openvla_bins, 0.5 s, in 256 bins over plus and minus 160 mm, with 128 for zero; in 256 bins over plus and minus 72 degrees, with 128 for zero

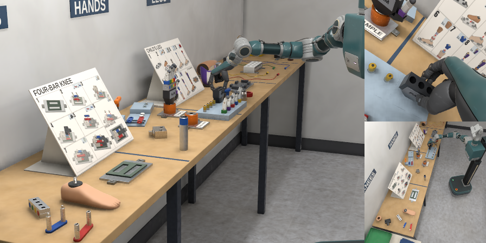R 167 -144 2604, 1 97 25, -93 -9 36, 22, tips 15 29 124, 24 66 125, 6 66 125, -10 40 61, -21 39 55. Base. Camera 1408, 0 -96 -26

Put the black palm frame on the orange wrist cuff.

110 97 78 128 128 128 20 128 128 128 128 128 128 128 128 128 128 129 125 127 129 126 128 128 128
